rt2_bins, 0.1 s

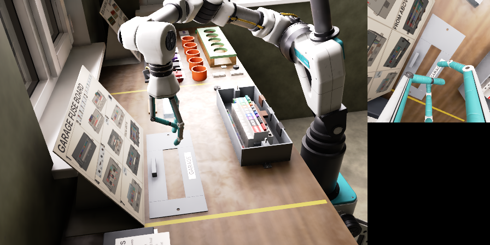R 613 206 101, -1 0 -100, -100 0 1, 58, tips 0 39 171, 29 17 199, -29 17 200. Base. Camera 625 982 666, -6 -83 -56, -99 11 -6

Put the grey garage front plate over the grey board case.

0 137 132 119 128 128 128 170 128 128 128 128 128 128 128 128 128 128 128 128
